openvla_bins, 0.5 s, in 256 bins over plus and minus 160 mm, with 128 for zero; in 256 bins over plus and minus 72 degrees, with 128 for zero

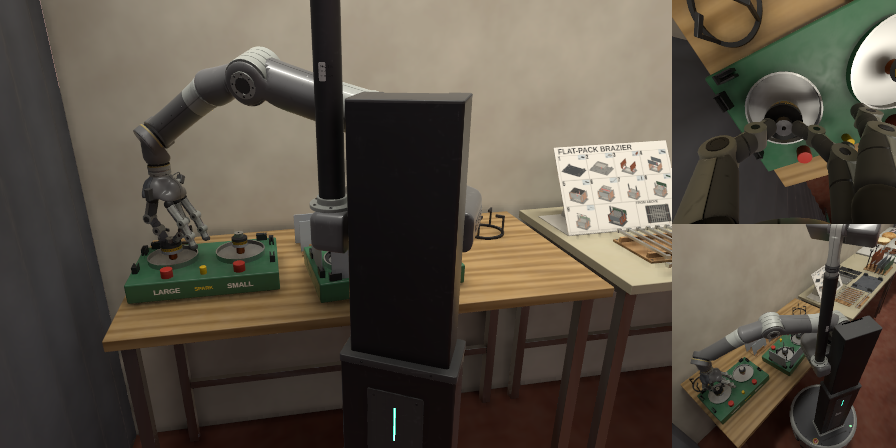R -466 31 1403, 3 93 36, 95 9 -30, 19, tips 0 -22 176, 30 96 176, 0 20 178, -30 95 176. Base. Camera 656, -3 -93 -36

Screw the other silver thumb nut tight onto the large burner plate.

128 128 128 128 124 126 37 128 117 131 128 128 128 128 143 133 128 128 128 128 128 128
